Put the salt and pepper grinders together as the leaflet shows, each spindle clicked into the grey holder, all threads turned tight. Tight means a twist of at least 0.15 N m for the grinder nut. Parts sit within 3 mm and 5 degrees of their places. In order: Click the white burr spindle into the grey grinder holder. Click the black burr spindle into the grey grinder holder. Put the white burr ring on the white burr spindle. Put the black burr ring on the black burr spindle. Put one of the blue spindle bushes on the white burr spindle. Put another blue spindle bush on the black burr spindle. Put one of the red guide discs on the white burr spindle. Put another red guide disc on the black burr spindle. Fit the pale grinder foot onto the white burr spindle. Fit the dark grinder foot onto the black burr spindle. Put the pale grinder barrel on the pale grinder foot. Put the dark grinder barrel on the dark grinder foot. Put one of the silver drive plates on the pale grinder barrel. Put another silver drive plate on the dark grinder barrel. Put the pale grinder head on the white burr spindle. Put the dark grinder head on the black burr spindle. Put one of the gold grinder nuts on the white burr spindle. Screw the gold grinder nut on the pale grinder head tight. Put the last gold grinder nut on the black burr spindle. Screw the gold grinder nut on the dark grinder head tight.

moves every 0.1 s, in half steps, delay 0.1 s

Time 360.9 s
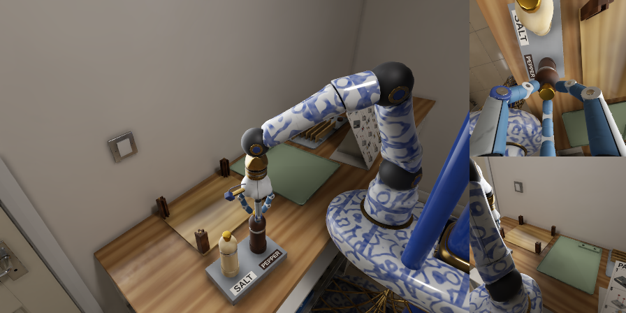C534 R510653397499600500485500599032t500476646i520512646m479512646e584558399

R499500498502384499500i501500500
R500500500500384500500i501500500
R500498500499386498500
R500498500499386498500
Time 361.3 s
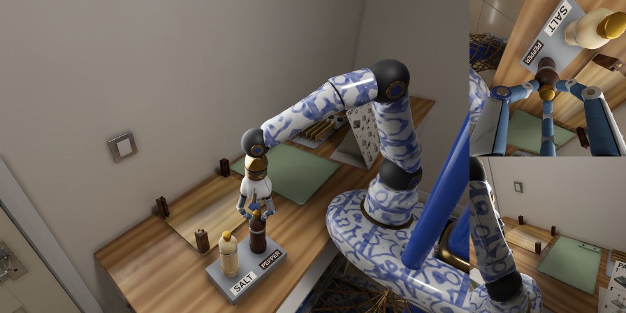C534 R510653396499600501416499555033t500475647i521512646m479512646e584557402

R500500500500384500500e499500508
R501500502500384500500
R502500499502384499500
R500500500502384499500
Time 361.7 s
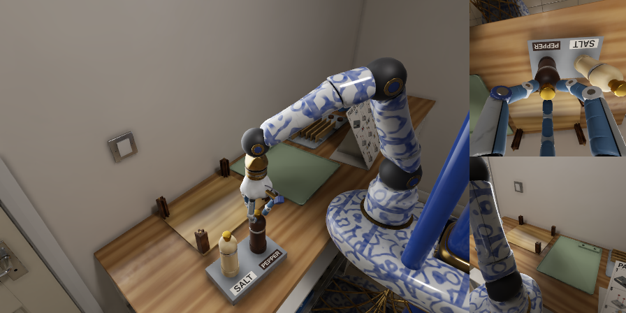C534 R510652397499600500406499465034t500475647i521512646m479512646e583557406

R500500500500384500500
R501498502500384500500
R501498502500384500500
R500500500500384500500
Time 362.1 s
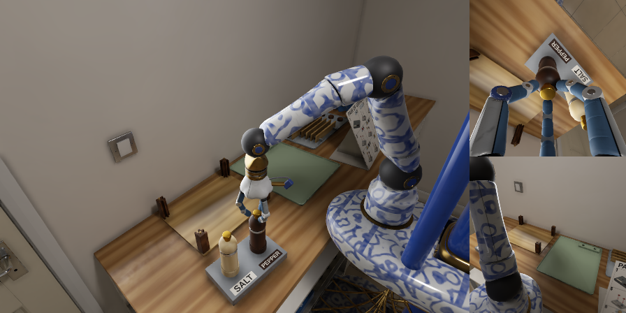C534 R510652397499600500463500407034t500475647i521512646m479512646e583557409

R500500500500384500500
R500500500500384500500e498502507
R500500500500384500500
R502500499500384500500
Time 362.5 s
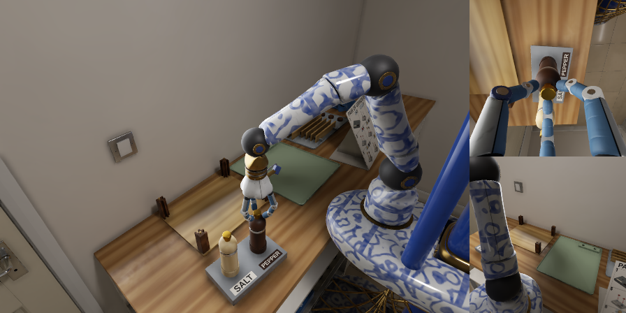C534 R510652397499600500545500411034t500475647i521512646m479512646e583557411

R501498502500384500500
R501498502500392500500
R500500500500430500500
hold
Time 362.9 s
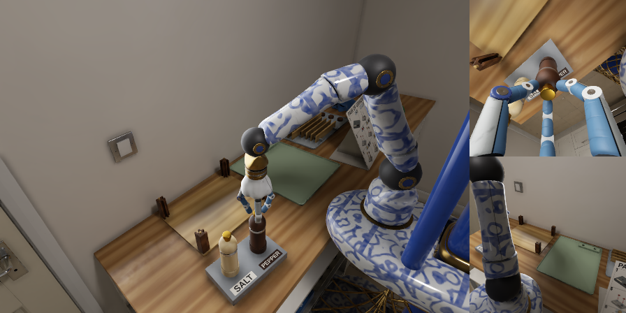C534 R510652397499600500592501461034t500475647i521512646m479512646e582557414

hold
hold
R500500500500504500500t500506500i496498500m504498500
R500500500500508500500
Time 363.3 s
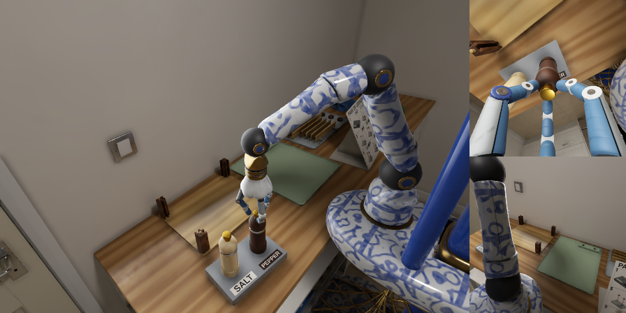C534 R510653397499600500596501473033t500475647i521512646m479512646e582558414

R500498500500510500500t500506500i496498500m504498500
R501498502500514500500t500504500i496497500m504498500
R501500502500518500500t500503499i497498499m503499499
R500500500500528500500t500508496i491495495m509495495
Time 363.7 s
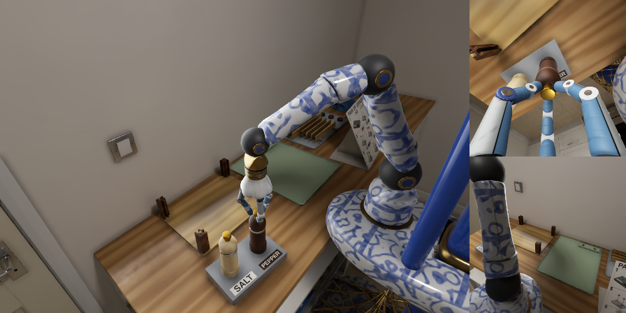C534 R510652397499600500594501466024t500481647i517510647m482510647e582558414

R500500500500558500500t500513493i485492491m516491491
R500500500500590500500t500515493i483491490m517489490
R500498500500608500500
R500498500500610500500m516488490
